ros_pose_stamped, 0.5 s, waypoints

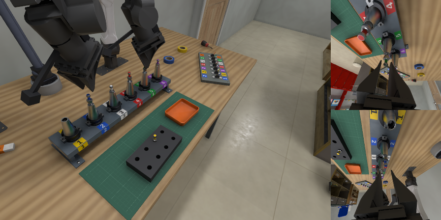R 335 -45 183, -12 47 -88, -96 -27 -1, 27. L 351 194 156, 28 34 -90, -78 62 0, 23. Camera 686 -269 472, -32 65 -69, 85 52 9
right_pose: {position: {x: 0.3348, y: -0.0449, z: 0.1834}, orientation: {x: -0.774, y: 0.582, z: 0.194, w: 0.155}}
right_gripper: {position: 0.0265}
left_pose: {position: {x: 0.3509, y: 0.1942, z: 0.1558}, orientation: {x: -0.423, y: 0.878, z: 0.098, w: 0.204}}
left_gripper: {position: 0.0225}

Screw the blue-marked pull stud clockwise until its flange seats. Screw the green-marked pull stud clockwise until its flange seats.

right_pose: {position: {x: 0.3326, y: -0.0449, z: 0.1795}, orientation: {x: -0.777, y: 0.580, z: 0.194, w: 0.149}}
right_gripper: {position: 0.0235}
left_pose: {position: {x: 0.3509, y: 0.1941, z: 0.1559}, orientation: {x: -0.423, y: 0.878, z: 0.098, w: 0.204}}
